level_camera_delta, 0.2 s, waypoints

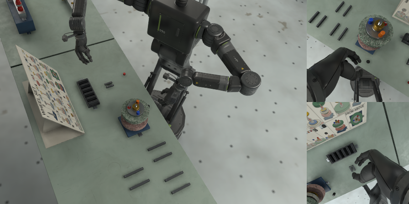R -227 1248 1103, 60 65 -46, -56 76 34, 30, tips 15 24 125, 24 69 125, 6 70 125, -10 40 66, -21 39 59. L 192 1288 918, -35 77 53, 16 -51 84, 24, tips 15 -28 124, 23 -67 125, 6 -68 125, -10 -40 66, -21 -39 59. Base. Camera 2294, 9 82 56, 99 -11 0

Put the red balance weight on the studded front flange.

R501500500500500500501t500499500i500500500m500500501r500501499l500500500 L462513546485534505502t500502501i500499501m500500500r500500501l500500501 B500500500
